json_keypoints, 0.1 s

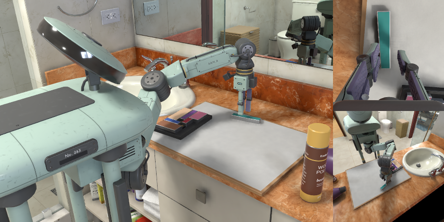R 789 -8 64, 0 0 -100, -96 -28 0, 33. Base. Camera -269 -825 673, 57 71 -42, 76 -65 -6
{"arm": {"points": [789.5, -7.6, 184.3, 814.5, -0.3, 64.2, 763.8, -14.9, 64.4]}, "base": [0.0, 0.0, 0.000]}

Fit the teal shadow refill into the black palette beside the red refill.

{"arm": {"points": [797.7, -15.8, 181.8, 823.7, -8.1, 61.9, 773.1, -23.3, 61.6]}, "base": [-0.2, 0.3, 0.000]}
